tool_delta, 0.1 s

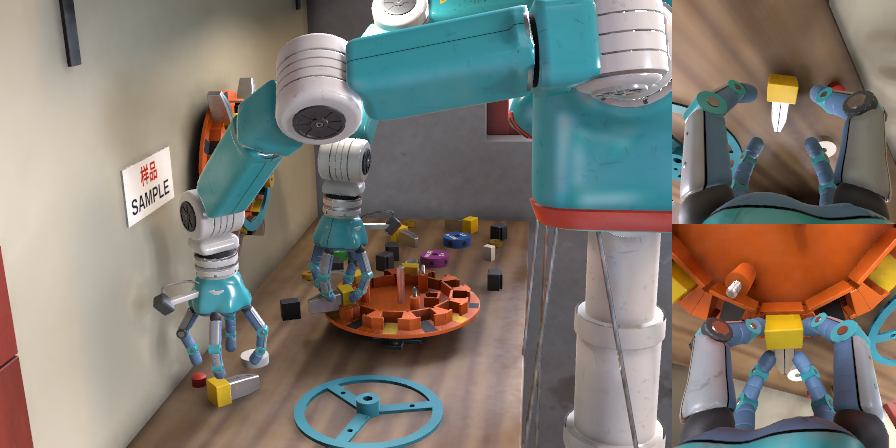R -21 508 1304, -10 99 -6, -47 -10 -88, 37, tips 0 -29 122, 28 0 122, 0 21 122, -20 0 123. L -180 528 1122, 0 100 0, -100 0 6, 67, tips 0 40 124, 41 0 123, 0 -40 123, -41 0 123. Base. Camera 592, -1 29 96, 100 5 0

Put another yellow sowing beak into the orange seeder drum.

R500499503498502500485t500507498i488501496m498490496r511501495 L500500500t500500500i500500500m500500500r500500500 B500500500
